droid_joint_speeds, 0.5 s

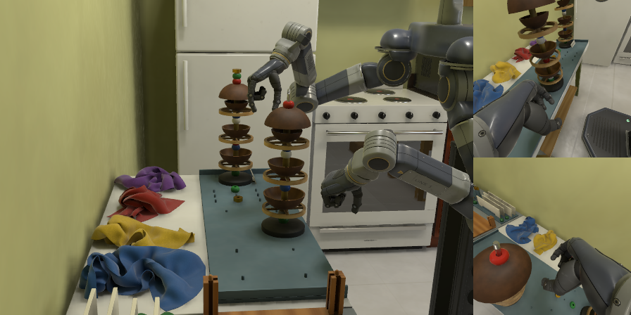R joints 23 72 -47 100 53 -96 50, 517 -35 335, -3 30 -95, 98 17 3, 28, tips 15 17 124, 15 76 125, 6 44 74, -10 40 66, -21 39 60. L joints 85 37 -71 108 81 -97 -22, 354 217 140, -29 -31 -91, -72 70 0, 19, tips 15 -23 125, 16 -71 125, 6 -43 74, -10 -40 66, -22 -39 60. Torso joints 622. Base. Camera 747 1347 601, -11 -95 -28, -99 11 1

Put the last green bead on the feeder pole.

[0.20, -0.31, -0.20, 0.24, -0.50, -0.03, 0.55, 0.71, 0.000, 0.000, 0.000, 0.000, 0.000, 0.000, 0.000, 0.000, 0.000, 0.000, 0.000, 0.000, 0.000, 0.000, 0.000, 0.00, 0.00, 0.00, 0.00, 0.00, 0.00, 0.00, 0.80, 0.000, 0.000, 0.000, 0.000, 0.000, 0.000, 0.000, 0.000, 0.000, 0.000, 0.000, 0.000, 0.000, 0.000, 0.000, 0.001, 0.000, 0.000, 0.000]
